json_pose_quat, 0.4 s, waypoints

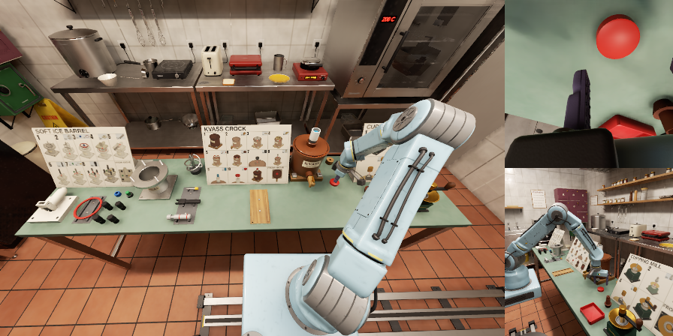R 518 -226 64, 0 0 -100, 70 -71 0, 69. Base. Head 0 49. Camera 18 184 722, 66 0 -75, 0 -100 0
{"arm": {"position": [0.518, -0.226, 0.064], "rotation": [0.000, -0.926, -0.378, 0.000], "gripper": 0.069}, "base": [0.000, 0.000, 0.000], "head": [0.001, 0.852]}

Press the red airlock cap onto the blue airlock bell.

{"arm": {"position": [0.517, -0.227, 0.058], "rotation": [0.000, -0.922, -0.386, 0.000]}}
